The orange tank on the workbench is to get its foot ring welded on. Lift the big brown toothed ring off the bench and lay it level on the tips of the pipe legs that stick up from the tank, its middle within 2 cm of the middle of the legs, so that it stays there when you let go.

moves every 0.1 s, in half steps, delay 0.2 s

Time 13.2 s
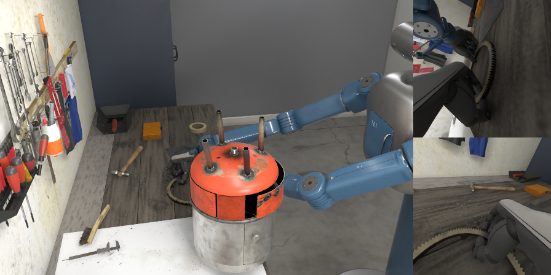C528 R448805695470589467423498563012t525541655i525587657m509562605r486557594l470555585e599730715 L495803654458584464577511437012t523459654i525413657m509438605r486443594l470445585e598727563

Rt499504500i501494500 Lt502496501i500502500
Rt499504500i500495500 Lt501496500i499500499
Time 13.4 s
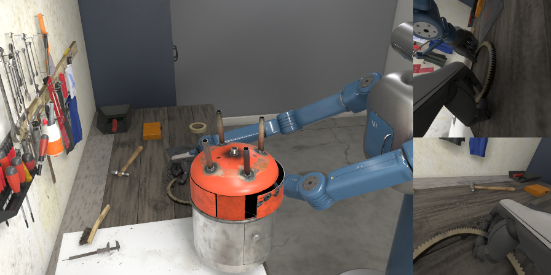C528 R448805695470589467423498563008t525543655i526583657m509562605r486557594l470555585e599730715 L495803655458584464577511437009t523457654i526415657m509438605r486443594l470445585e598727563

Rt499500500i500499500 Lt501496500
Rt500507497i501494496m500500498r500501498l500501498 Lt501496500
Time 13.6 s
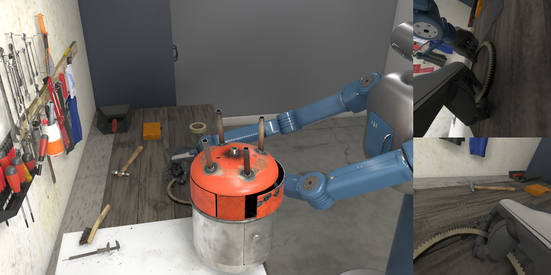C528 R448805695470589467423498563006t525544655i526581657m509562605r486557594l470555585e599730715 L495803655458584464577511437007t523455654i525416657m509438605r486443594l470445585e598727563

Rt501514494i503487492m500499495r500500496l501500496 Lt502498500i501504499
Rt501519492i503483490r500500496l501501496 Lt503492497i502511495m500500497r500499497l500499497
Rm500500495r500500496l501501496 Lt503485493i503517491m500501495r500500496l501500496
